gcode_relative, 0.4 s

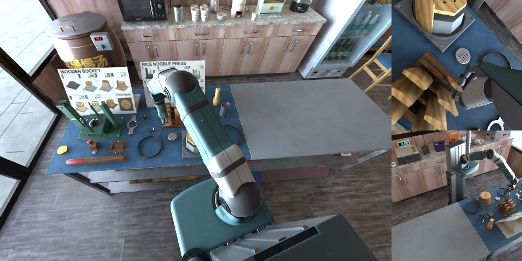R 669 114 98, 58 -16 -80, -77 21 -60, 4, tips 19 55 118, 22 72 99, 5 76 105. Base. Head -19 56. Camera 7 149 835, 53 -19 -83, -33 -94 0

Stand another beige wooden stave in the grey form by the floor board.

G91 G1 X-23.9 Y5.7 Z62.4 A0.0 B0.0 C-0.2 S0.0
